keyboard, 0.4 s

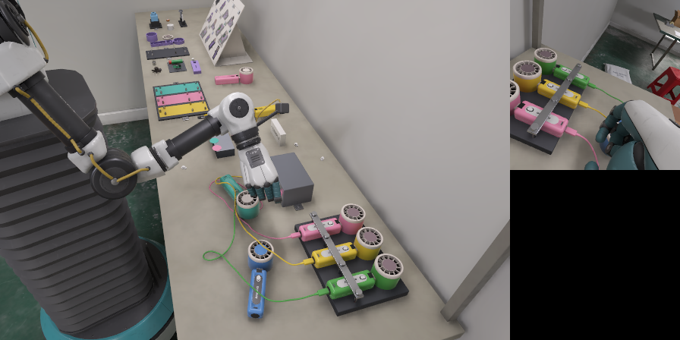R 56 601 598, 27 96 7, 25 0 -97, 14, tips 17 27 106, 17 67 108, 6 44 74, -10 40 66, -21 39 60. Base. Camera 729, 1 66 75, 100 -1 0

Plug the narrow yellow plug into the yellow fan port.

> a25 w88 q1 j1
